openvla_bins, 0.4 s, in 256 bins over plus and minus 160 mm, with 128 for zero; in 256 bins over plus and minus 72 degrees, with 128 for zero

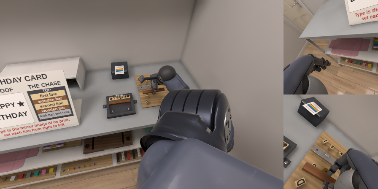R 68 -27 759, 0 66 75, -19 -73 65, 4, tips 15 33 124, 16 59 126, 6 45 63, -10 43 56, -22 41 51. L -600 368 414, 0 67 75, 87 37 -33, 96, tips 15 12 123, 21 -106 124, 4 -106 125, -13 -107 122, -28 -104 102. Base. Head -60 48. Camera 653, 0 -67 -75

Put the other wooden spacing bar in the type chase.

58 147 114 128 128 128 0 128 128 128 128 128 128 128 128 128 128 128 128 128 128 128 128 128 128 128 128 128 255 128 128 128 128 128 128 128 128 128 128 128 128 128 128 128 128 128 128 128 128
